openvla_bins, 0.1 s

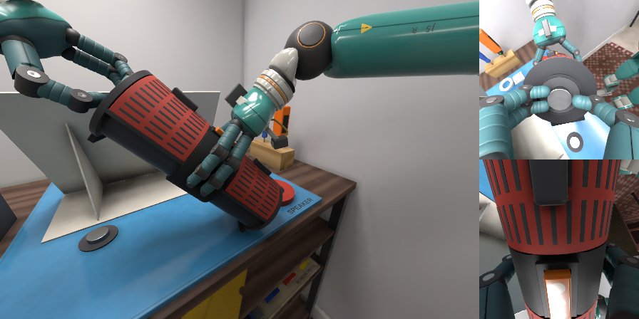R -61 8 280, -69 70 17, 17 39 -91, 104, tips 0 -61 146, 12 60 147, -12 60 147. L -163 -82 225, 71 59 38, -5 59 -81, 29, tips 0 26 128, 12 -20 130, -12 -20 129. Base. Head -9 23. Camera 1075, 0 -92 -39

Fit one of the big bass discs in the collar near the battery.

128 128 128 128 128 128 180 128 128 128 128 128 128 128 128 128 126 126 127 128 128 128 76 128 129 128 128 126 128 128 126 128 128 128 128 128 128
